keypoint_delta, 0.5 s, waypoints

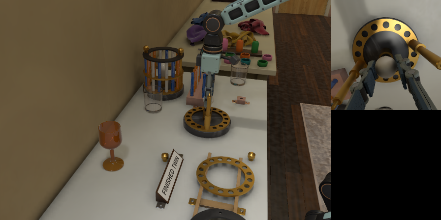R 158 553 1020, 0 100 0, -25 0 -97, 38. Base. Camera 669, 0 51 86, 100 0 0

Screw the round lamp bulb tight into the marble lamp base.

R500500500538500453462500547
